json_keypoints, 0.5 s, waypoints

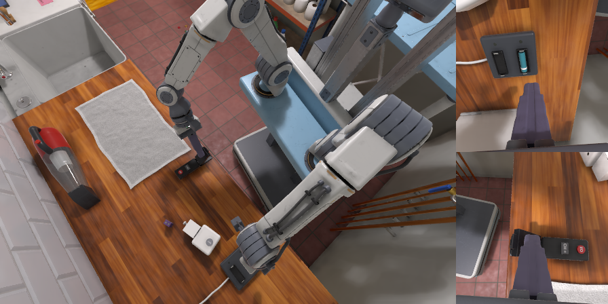R 645 -47 856, -7 56 -83, 99 13 1, 0. L 648 344 901, -4 26 -96, -98 -20 -1, 0. Camera 723 237 1578, -22 -31 -93, -88 47 5
{"right": {"points": [653.6, -113.4, 955.9, 635.4, -48.1, 856.4, 655.2, -45.4, 856.6]}, "left": {"points": [653.5, 312.9, 1016.7, 638.6, 342.3, 900.9, 658.3, 346.2, 901.1]}}

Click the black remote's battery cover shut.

{"right": {"points": [635.0, -116.2, 928.1, 617.0, -51.0, 828.4, 637.3, -48.3, 828.6]}, "left": {"points": [632.1, 305.2, 1059.7, 616.7, 333.6, 943.7, 636.4, 337.4, 943.8]}}
